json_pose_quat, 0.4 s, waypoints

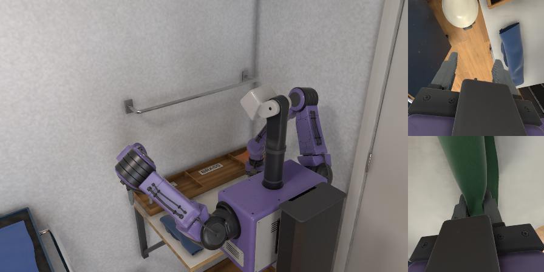R 408 -263 34, 0 0 -100, -64 -77 0, 28. L 483 282 152, -1 0 -100, -49 -87 0, 64. Base. Camera -599 695 1001, 74 -50 -45, -57 -82 -3
{"right": {"position": [0.408, -0.263, 0.034], "rotation": [0.001, -0.941, 0.338, 0.001], "gripper": 0.028}, "left": {"position": [0.483, 0.282, 0.152], "rotation": [0.002, 0.967, -0.255, -0.002], "gripper": 0.064}, "base": [0.000, 0.000, 0.000]}

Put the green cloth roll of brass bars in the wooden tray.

{"right": {"position": [0.414, -0.256, 0.041], "rotation": [0.001, -0.929, 0.370, 0.001], "gripper": 0.019}}
